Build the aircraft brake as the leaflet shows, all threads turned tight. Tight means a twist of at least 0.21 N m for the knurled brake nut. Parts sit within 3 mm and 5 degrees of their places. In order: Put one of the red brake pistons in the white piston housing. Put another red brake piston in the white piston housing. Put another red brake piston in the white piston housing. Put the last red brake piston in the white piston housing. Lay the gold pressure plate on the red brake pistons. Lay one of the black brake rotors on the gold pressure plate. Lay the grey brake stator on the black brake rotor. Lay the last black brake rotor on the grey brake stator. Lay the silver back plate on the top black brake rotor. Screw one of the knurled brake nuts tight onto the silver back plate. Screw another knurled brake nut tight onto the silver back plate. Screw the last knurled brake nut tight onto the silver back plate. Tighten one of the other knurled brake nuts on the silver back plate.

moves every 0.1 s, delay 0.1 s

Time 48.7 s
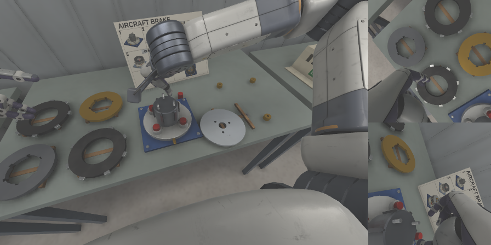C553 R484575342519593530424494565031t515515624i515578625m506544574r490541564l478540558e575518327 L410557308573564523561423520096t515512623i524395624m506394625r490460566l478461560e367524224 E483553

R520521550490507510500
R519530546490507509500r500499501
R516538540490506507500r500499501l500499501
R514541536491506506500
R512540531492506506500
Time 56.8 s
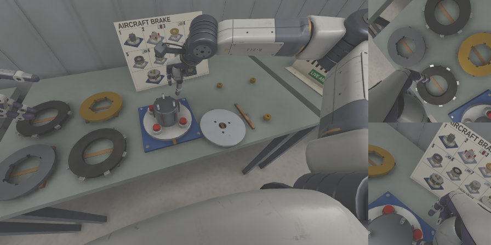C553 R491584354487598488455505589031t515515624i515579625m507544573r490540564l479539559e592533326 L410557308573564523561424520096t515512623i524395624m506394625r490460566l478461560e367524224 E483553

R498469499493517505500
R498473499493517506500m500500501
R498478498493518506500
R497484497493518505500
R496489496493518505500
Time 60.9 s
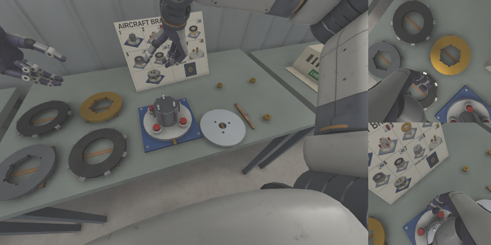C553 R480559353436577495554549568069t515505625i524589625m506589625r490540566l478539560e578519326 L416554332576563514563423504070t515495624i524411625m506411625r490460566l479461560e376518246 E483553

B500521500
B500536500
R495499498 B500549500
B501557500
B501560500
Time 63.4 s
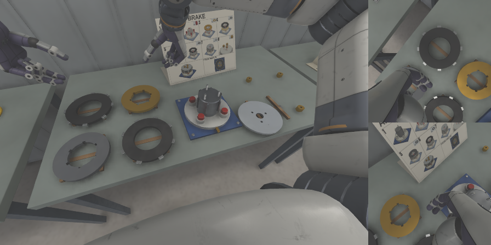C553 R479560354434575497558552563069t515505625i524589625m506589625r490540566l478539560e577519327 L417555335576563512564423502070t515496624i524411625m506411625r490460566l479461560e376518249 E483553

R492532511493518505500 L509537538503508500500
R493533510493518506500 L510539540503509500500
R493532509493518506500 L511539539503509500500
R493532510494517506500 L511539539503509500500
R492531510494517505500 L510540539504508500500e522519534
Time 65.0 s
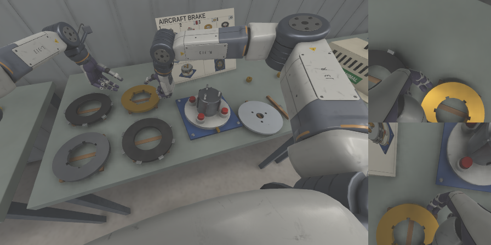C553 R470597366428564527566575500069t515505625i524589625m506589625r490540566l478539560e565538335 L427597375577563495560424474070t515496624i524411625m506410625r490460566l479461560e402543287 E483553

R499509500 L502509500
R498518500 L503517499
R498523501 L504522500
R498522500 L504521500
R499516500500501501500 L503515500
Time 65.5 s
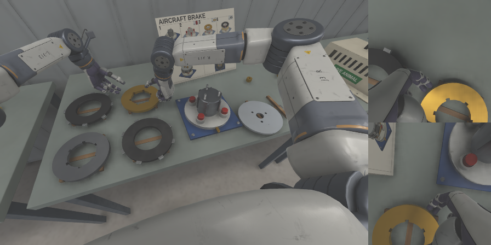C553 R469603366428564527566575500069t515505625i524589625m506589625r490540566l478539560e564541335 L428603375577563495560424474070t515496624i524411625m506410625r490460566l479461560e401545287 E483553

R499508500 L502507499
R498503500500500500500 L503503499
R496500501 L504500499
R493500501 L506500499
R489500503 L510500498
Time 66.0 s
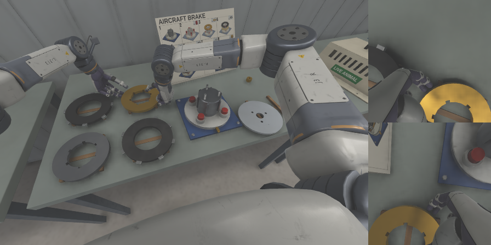C553 R468607366427563527566575500069t515505625i524589625m506589625r490540566l478539560e563543336 L429607375577563495560424474070t515496624i524411625m506410625r490460566l479461560e401547287 E483553

R486500503 L514500496
R486499503 L515500496
R484500503i500498501m500497501 L516501497m500503500
R486501504i500495501m500494501 L514502498i499506501m500506501
R488502503m500491502 Li499509502m500509501
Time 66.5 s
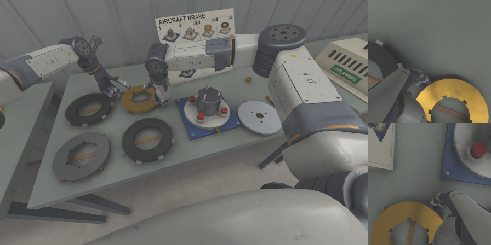C553 R464607367429565527568574499076t515504625i524595624m506596624r490540566l478539560e558543336 L432606374576565496562426474077t515496624i524404624m506404624r490460566l479461560e400546287 E483553

Ri500490502m500489502 Li499512502m500512501
Ri500489502m500487502 Li499514502m500513501
Ri499487502m501486502 Li498515501m500515501
Ri499486501m501485502 L512504499i498516501m500515500
Ri499486501m501484502 Li498517501m500516500
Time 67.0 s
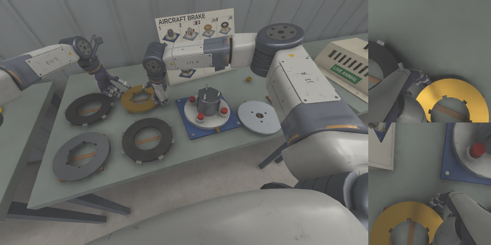C553 R464607367431567527569572498076t515504625i524595625m506595624r490540566l478539560e557543336 L432606374575566497563427474076t515496624i525404625m506404625r490460566l479461560e400545287 E483553

R488498503i499485501m500484502 L513500498i498517501m500517500
R488492503i499485501m500483501 L514493498i498518501m500517500
R494482500m500482501 L520483497i498519501m500518500
R504470496502500506500i499483501m500480500 L530470495499503496500i498520501m500520500
R514458492i499482500m501478499 L540459492i498522500m500521499e506476500
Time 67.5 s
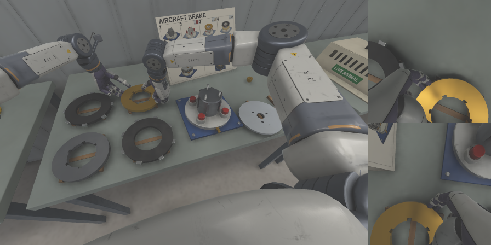C553 R466604367431567527569572498077t515504625i524595625m506598626r490540566l478539560e558542335 L434604373575566496563426475076t515496624i524405625m506404625r490460566l479461560e401544285 E483553

R520452490502501505500i498481500m500475498 L546454489500504496500i498523500m500523498
R521452490i498480500m500474497 L548455488500504496500i498523500m500523498
R520454490502500504500i498479500m500473497e529478490 L547457489500504496500i499524500m501524497
R520454491502500505500i498479500m500472496 L547457490500504496500i499524500
R522454490502501505500i498478500m500472496 L549457489500505495500m501524497
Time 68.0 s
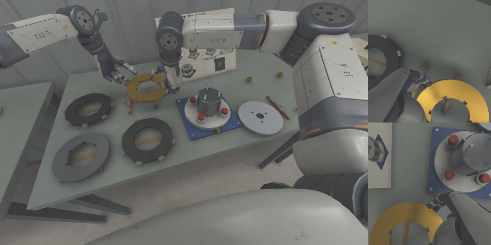C553 R480586363432567529569572496075t515504625i524593625m506596626r490540566l478539560e572533332 L447585370574566494563427473074t515496624i524407625m506407625r490460566l479461560e403533285 E483553

R525458489502501505500m500471496 L553460487500505495500i498524499m500524497
R529464488502501505500i498478500m501472496 L558467485499505495500i498524499
R533473487i498478499m501472495 L562475484499505495500m500524497
R536482487502501505500i498478499m501471495 L566485483499505495500i498524499
R537490486i498478499m500471495 L568491483500505495500
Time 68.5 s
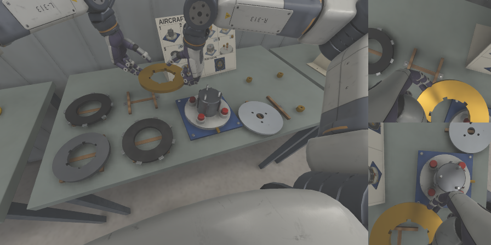C553 R499571357432567531568573493072t515504625i524591625m506592625r490540566l478539560e589527325 L466571366574566492562427471072t515496624i524409625m506409625r490460566l479461560e409524286 E483553

R537494486502501505500i498478499m500472495 L568496482499505495500i497525499
R538497487m500471495e541510473 L568499481499506495500m501524496e527495509
R538499487503501505500 L568501480m501525496
R537500487503501504500 L568502480500505495500
R537501487503501504500m500471495 L568503480499505495500
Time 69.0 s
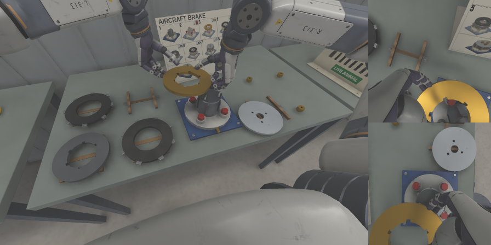C553 R522572351434567534568573490071t515504625i524589625m506591625r490540566l478539560e610532313 L489571361574567489561427468071t515496624i524410625m506410625r490460566l479461560e420520290 E483553

R534503489 L565505481499505495500i498525498
R529507491503500505500 L559509482499505494500e525512511
R517510494503500505500i497479500 L547512484i498526498e515521511
R503512498 L532514487m500525496e506526510
R491510501m500471494 L521511489e502522508
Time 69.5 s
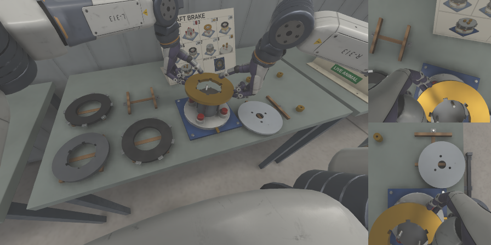C553 R541577346435567536568573488070t515504625i524589625m506590625r490540566l478539560e625541297 L508576358573567487560428466070t515496624i524411625m507410625r490460566l479461560e430523294 E483553

Rm500470494
Li497525498
L519496490
Rm501471494
Li497525499
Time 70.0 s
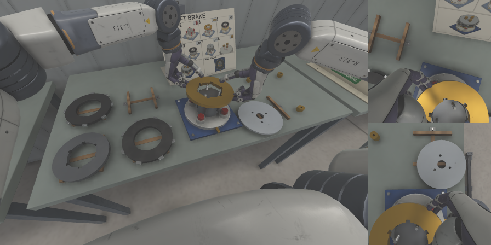C553 R541580345435567536568572488070t515504625i523589626m505590625r490540566l478539560e626543296 L509579357573567487560428466070t515496624i524411625m506411625r490460566l479461560e429528295 E483553

Lm501524497
Ri498480499
L519497490
R489496502504498504500 L519498489500503494500
R489496501506498503500 L519499488501503493500
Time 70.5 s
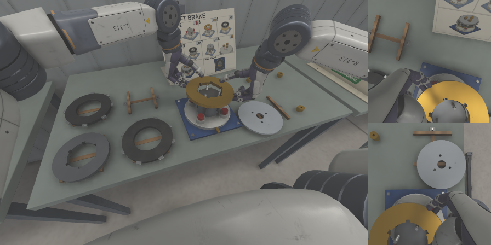C553 R541580345435567536568572488070t515504625i524589625m506590625r490540566l478539560e626543296 L509579357573567487560428466071t515496624i524410626m506410625r490460566l479461560e430528295 E483553

R489498501507498502500m501471494 L519501487502502492500
R489500500507498502500 L519503487503502491500
R489505501506498502500i498481499 L519507487i497526498
R489510501 L519512489
R488514503 L519515490
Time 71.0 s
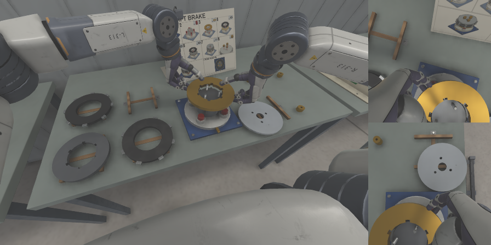C553 R542582344438568540571570492070t515504625i524588625m506590625r490540566l478539560e627543296 L509582356576565491558427463070t515496624i524410626m506410625r490460566l479461560e426529295 E483553

R488516503 L518516491
R488516503i497482499 L518516490
R488515503 L518515491
R488512503 L518513491
R488509503 L518511490
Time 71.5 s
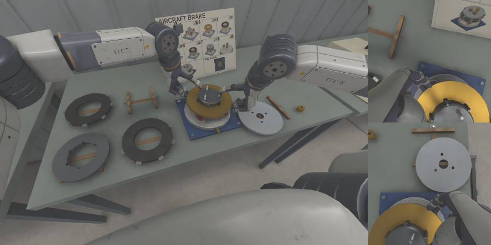C553 R542591344438568540571570492069t515504625i524588625m507589625r490540566l478539560e627546295 L509591356576565491558427463070t515496624i524411625m506411625r490460566l479461560e425533295 E483553

R488507503 L519508490
R488505503i497483500 L518506491
R488503503 L518504491i497525497m501524496
Ri497484500
Rm500473495
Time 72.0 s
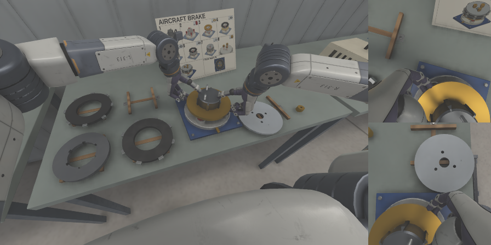C553 R542596345438567540571570493068t515504625i524587625m507587625r490540566l478539560e627547295 L509596356576565491558427462067t515496624i523414625m507414625r490460566l479461560e425536296 E483553

Li498521498m500519497
Ri498487500m500475496 Li498519499
R488498504 L519499490m500517498
R493499502i498488500m500476496 L514500492i497518499m500516498
R499499499m500476497 L509500494m500516499
R507498496i497490500m500478497 L501500497i497517500m500515499
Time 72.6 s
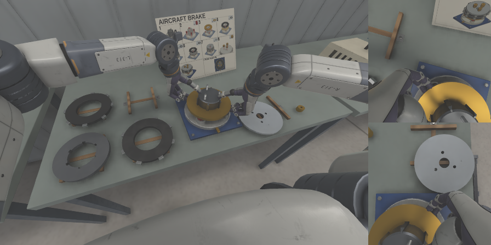C553 R543596344438567540571570493065t515504625i524585626m507585625r490540566l478539560e628547294 L509596356576564491557427462065t515496624i523415625m507416625r490460566l479461560e424536296 E483553

R512495494502498504500i498493500 L494498500i498514500m500512499
R512486493i499497500m500485496 L488494500i498510500m501509499
R507476493i501505500m499491497 L480489501i499506499m501505498
R491466496500499501500i502511500m500507501 L470489501500499499500i499500500m500496500
R475461501499498501500i502511500m500519503 L461494503i502488500m499487501
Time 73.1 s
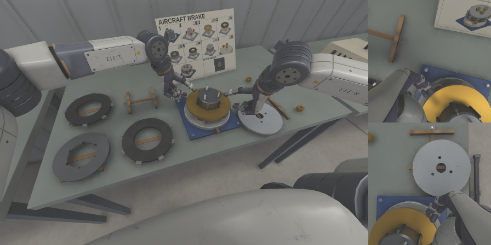C553 R547590342434564540568573496054t515504625i522580626m507567622r490540566l478539560e632549287 L502594357578561489553425462054t515496624i521428625m507426624r490460566l479461560e419538296 E483553

R464458505499497500500m500519503e478474537 L454499503499498500500i502485500m499486501
R459458505499497500500m500514501e474469539 L449500501499497500500i502487500
R455463503500497501500e467468539 L447500498499497500500
R450471503500497501500e463470539 L446500498499497500500
R446482505499497501500e457473539 L446501499499497501500m500499500
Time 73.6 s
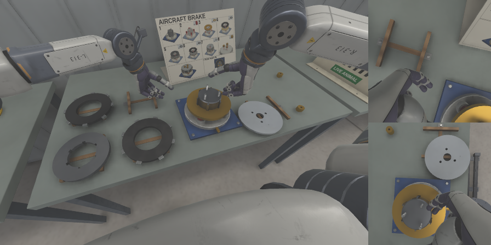C553 R528571343432564536568573498070t515504625i524589626m507589625r490540566l478539560e621537303 L479593357579561491555424465069t515496624i523411626m506411625r490460566l479461560e405538288 E483553

R443490506499497501500e454476537 L446502500499497501500
R442496505499497501500e452480534 L446501500499497501500
R442498505500497501500e449484531 L446501499
R442500505500497501500e448486527 L447501499499497501500
R442500505500497501500 L447501500
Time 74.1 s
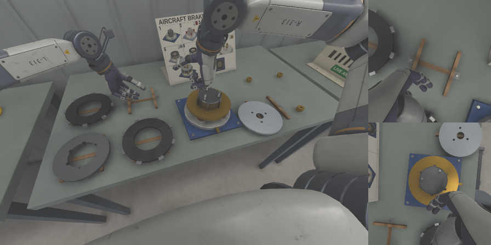C553 R500567345430564532567574500070t515504625i524589626m507589625r490540566l478539560e598526320 L453594357578562494557424469070t515496624i523411626m506411625r490460566l479461560e391539279 E483553

R442500505499497501500 L447501500499497500500
R443501505499497501500 L447501499499497500500e484502483
R442503505500497501500 L447501499499497501500e487499485
R443506505500497500500 L447500499500497501500
R444512505500497500500 L446501500500497501500
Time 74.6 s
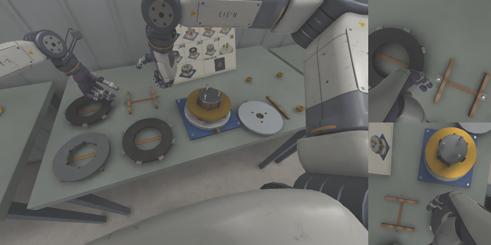C553 R471568347428563528567575503070t515504625i524589626m507589625r490540566l478539560e571522330 L427594356578562497559424473070t515496624i523411626m506411625r490460566l479461560e383540270 E483553

R445518505499497501500 L446502499499497501500
R446524505499497501500 L446501500499497501500
R449527505500497501500 L447501500499497500500
R450530505500497501500 L446501500499497500500
R451531504500497501500 L447501499499497501500
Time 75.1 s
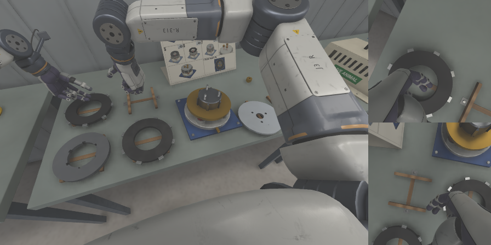C553 R445578349426564523566575505070t515504625i524589626m507589625r490540566l478539560e545527332 L400595356578563500561424477070t515496624i523411626m506411625r490460566l479461560e379543266 E483553

R451531505499497501500 L448501499500497501500
R452530505499497501500 L450501499500497501500
R455528504500497501500 L454501500
R461525503e461525488 L461502500499498501500
R475520503500499500500e474526492 L475505500
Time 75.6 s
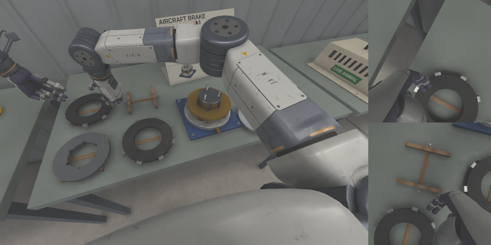C553 R421593350425563519565576508070t515504625i524589626m507589625r490540566l478539560e522538329 L376595355577563503562425480070t515496624i523411626m506411625r490460566l479461560e381545268 E483553

R489515502e488522497 L488507500
R498507501e497510500 L497505500
R500503500e500503500
L500500500
hold
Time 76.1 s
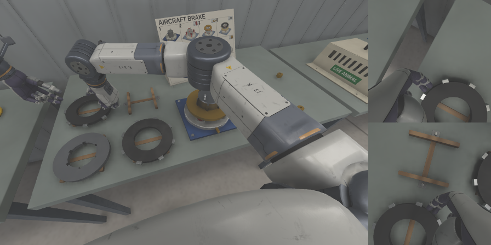C553 R416598351425563518565576508070t515504625i524589626m507589625r490540566l478539560e515546327 L371598355577564503563425481070t515496624i523411626m506411625r490460566l479461560e383547272 E483553

hold
L500501500
R500504500 L501504500
R500509500 L501509500
R499517499 L503516499500499499500
R498521499e499516500 L504522499
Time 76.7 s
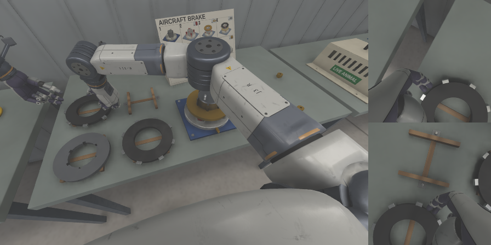C553 R416600351425563518565575508070t515504625i524589626m507589625r490540566l478539560e515547327 L371600355577564503563425481070t515496624i523411626m506411625r490460566l479461560e384548272 E483553

R498519499e499517500 L503520499
R499514500e499515500 L502515500e499506500
R499507501e499510499 L502507500
R498502500e497503499 L503501500
R496500500 L505500499
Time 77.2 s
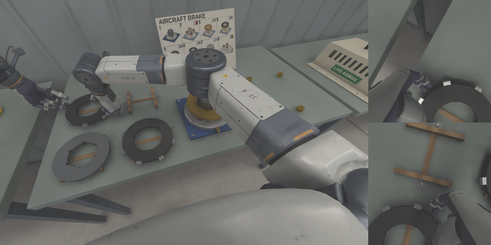C553 R416607351425563518565575507070t515504625i524589626m507589625r490540566l478539560e515553326 L373607355577563504563424481070t515496624i523411626m506411625r490460566l479461560e383551271 E483553

R493500500 L506501499
R490498501 L508499500
R489500500 L511500499
R489500501 L512500498
R489501500i500498500 L512501499
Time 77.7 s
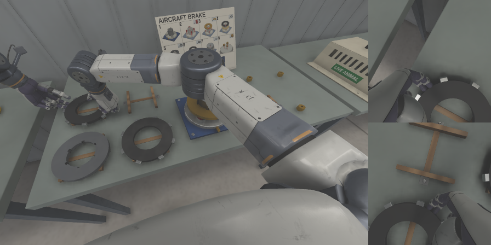C553 R413606351425564518566575507072t515504625i524591625m507591625r490540566l478539560e511552324 L375606354577564505563425482072t515496624i523409625m506408625r490460566l479461560e380549268 E483553

Rm499496500 Li500504500m500505501
R492502499i499494501 L509502501500501498500i500506500m500508501
Ri499492501m499493501 Li500507500m500509501
Ri499491501m499492501 Li500508501m500511501
R493502499i499490501m500491501 Li499509501m500512501
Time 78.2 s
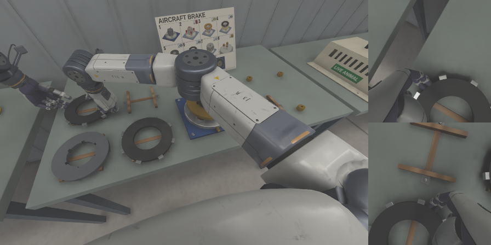C553 R411605352426565519567574507075t515504625i524594625m506594625r490540566l478539560e508551323 L376605354576565506565426482076t515496624i524406624m506405625r490460566l479461560e379548266 E483553

R493499499i499490501m500491501 L509499502i499510501m500513501
R494493499i499489501m500490501 L510493502i499511501m500513501
R501485499i499488501 L518485501m500514501
R513475498i499487501m500488500 L530476500500501497500i499512501m500515500
R525469497i499486501m500487500 L542471499i499512501m500516500
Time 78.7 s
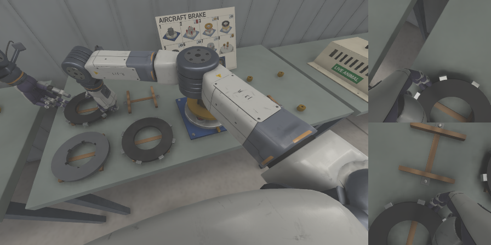C553 R414603352427566519568573507075t515504625i524594625m506595626r490540566l478539560e510550323 L378602353576565506565426482074t515496624i524407625m506406625r490460566l479461560e379547265 E483553

R532467497500498503500i499485501m500486500 L549468499i499512501m500517500
R534468498i499484501m499485500 L551468499500501497500i499513501m500517500
R533468498500498503500i499484500m499484499 L551469500m500517499
R533467497500498504500i499484500 L552468499m500517499
R533467497i499484500m500484499 L553468499i499512500
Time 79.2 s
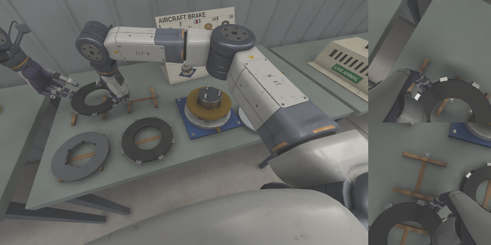C553 R432588351427566518568573507072t515504625i524592625m506592625r490540566l478539560e528542331 L395588353575566507566427483072t515496624i524410626m506408625r490460566l479461560e377540262 E483553

R533467497i499484500 L553469499500501496500m500517499
R533468498500498504500 L553470499e508483506
R534471498m500485499 L554472498m500518499
R535474498501498503500i498484501 L556474498500501497500
R538478497501498503500 L559479497
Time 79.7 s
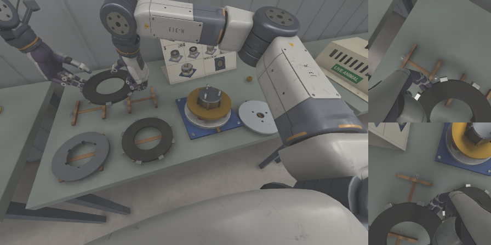C553 R452574351426565517567574508071t515504625i524590625m506590625r490540566l478539560e548535334 L415574353575566508566426484071t515496624i524411625m506409625r490460566l479461560e380531263 E483553

R540483497 L561484497
R542488498500497504500 L563490497m500518498
R542494498 L563494498500501496500
R542497498i499484500 L563497497e518492517
R542499497m501486499 L564498497500501496500e520491517
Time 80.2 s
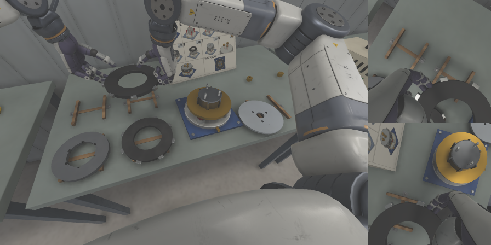C553 R476568351426566516567573509070t515504625i524590626m506589625r490540566l478539560e570534333 L439568353575566509566427485070t515496624i524411625m506410625r490460566l479461560e385526268 E483553

R542499497 L563499496m500518499
R542499498500498504500 L564500497500501496500
R542500498500497504500 L564501497i499510500
R542501498e544507477 L564501497500501496500
R542502498 L564502496
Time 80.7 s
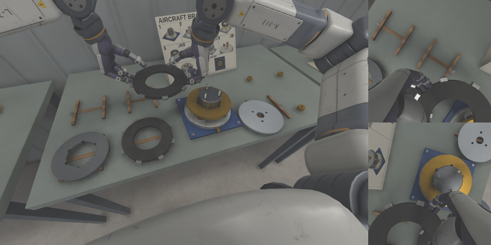C553 R500568351426565515567574509070t515504625i524590626m506589625r490540566l478539560e593537326 L463569352575566509567427486070t515496624i524411625m506410625r490460566l479461560e395522276 E483553

R542502498501498503500m500487499 L564502495
R542503498 L563503496501501496500
R541504498 L563503496e534496518
R542504498500497504500i498484499 L563503496i499509501e537496518
R542503498 L563503496500501496500m500519499e539497517
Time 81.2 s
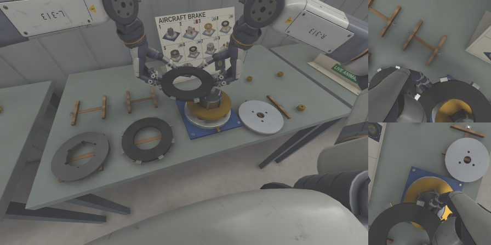C553 R525570351426566515567573510070t515504625i524590626m506589625r490540566l478539560e613542312 L488570352574566510567427486070t515496624i524411625m506410625r490460566l479461560e408520284 E483553

R538505498 L560505496
R532510497501498503500 L554509496500500496500m500519498
R520514498 L542512497m500520498
R505515499i498485500 L527514497
R494512499 L516512498i500510500
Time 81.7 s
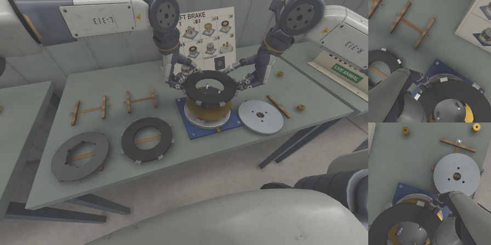C553 R544574351426565514567574511069t515504625i524589625m506589625r490540566l478539560e626547297 L507575351574566511567427487071t515496624i524410626m506409625r490460566l479461560e423519291 E483553

R490507499m500488499
hold
L512499497i499510500m500520498
Rm501489499
Ri499485501 Lm500520498
